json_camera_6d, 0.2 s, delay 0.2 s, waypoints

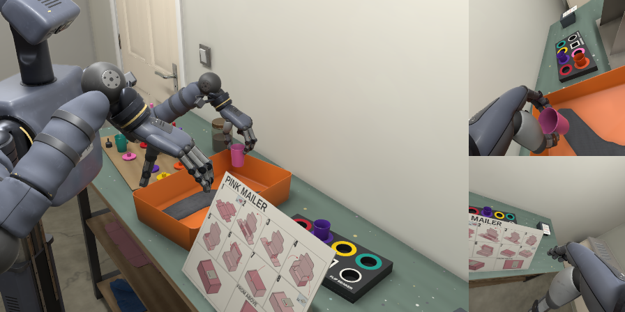R -109 46 953, 2 90 44, 100 -1 -2, 96, tips 15 -12 123, 21 106 124, 4 106 125, -13 107 122, -28 104 102. L 12 -26 1634, 1 89 45, -90 -19 40, 40, tips 15 -18 124, 24 -73 125, 6 -73 125, -11 -42 56, -22 -42 50. Base. Camera 1783, -2 -90 -44
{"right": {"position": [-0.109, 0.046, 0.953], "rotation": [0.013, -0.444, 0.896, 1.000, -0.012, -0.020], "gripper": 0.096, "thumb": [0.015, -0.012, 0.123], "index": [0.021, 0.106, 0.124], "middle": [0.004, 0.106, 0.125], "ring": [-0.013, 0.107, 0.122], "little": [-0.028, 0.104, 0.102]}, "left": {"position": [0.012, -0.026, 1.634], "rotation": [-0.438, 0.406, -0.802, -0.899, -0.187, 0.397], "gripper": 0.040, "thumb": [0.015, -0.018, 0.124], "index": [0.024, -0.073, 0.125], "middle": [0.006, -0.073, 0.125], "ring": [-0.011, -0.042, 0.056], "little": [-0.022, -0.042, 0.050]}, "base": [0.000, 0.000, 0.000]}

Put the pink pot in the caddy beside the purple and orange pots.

{"right": {"position": [-0.109, 0.047, 0.953], "rotation": [0.015, -0.445, 0.895, 1.000, -0.009, -0.021], "gripper": 0.096, "thumb": [0.015, -0.012, 0.123], "index": [0.021, 0.106, 0.124], "middle": [0.004, 0.106, 0.125], "ring": [-0.013, 0.107, 0.122], "little": [-0.028, 0.104, 0.102]}, "left": {"position": [0.074, 0.009, 1.561], "rotation": [-0.613, 0.359, -0.703, -0.790, -0.259, 0.556], "gripper": 0.025, "thumb": [0.016, -0.029, 0.122], "index": [0.023, -0.067, 0.124], "middle": [0.006, -0.069, 0.124], "ring": [-0.010, -0.042, 0.056], "little": [-0.022, -0.042, 0.050]}, "base": [0.000, 0.000, 0.000]}
